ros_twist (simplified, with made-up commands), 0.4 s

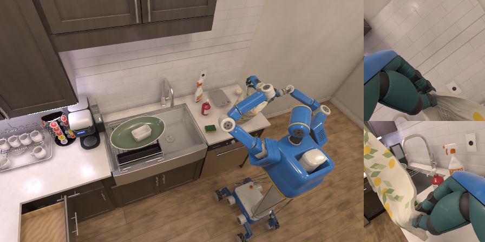R 487 -140 1217, -48 72 -50, 83 56 2, 0, tips 15 38 125, 22 49 125, 5 47 125. L 491 136 1491, 53 -8 -85, -85 -3 -53, 0, tips 16 -38 124, 22 -52 126, 6 -52 126. Base. Camera -391 1103 2475, 57 -30 -77, -39 -92 7

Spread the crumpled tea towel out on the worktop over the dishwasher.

right_twist: {linear: {x: -0.010, y: -0.092, z: 0.054}, angular: {x: -0.50, y: -0.18, z: -0.19}}
right_gripper: {position: 0.000}
right_thumb: {thumb_x: 0.000, thumb_y: 0.000, thumb_z: 0.000}
right_index: {index_x: 0.000, index_y: 0.000, index_z: 0.000}
right_middle: {middle_x: 0.000, middle_y: 0.000, middle_z: 0.000}
left_twist: {linear: {x: 0.001, y: 0.018, z: -0.116}, angular: {x: -0.09, y: 0.33, z: -0.07}}
left_gripper: {position: 0.000}
left_thumb: {thumb_x: 0.000, thumb_y: 0.000, thumb_z: 0.000}
left_index: {index_x: 0.000, index_y: 0.000, index_z: 0.000}
left_middle: {middle_x: 0.000, middle_y: 0.000, middle_z: 0.000}
cmd_vel: {linear: {x: 0.000, y: 0.000}, angular: {z: 0.000}}
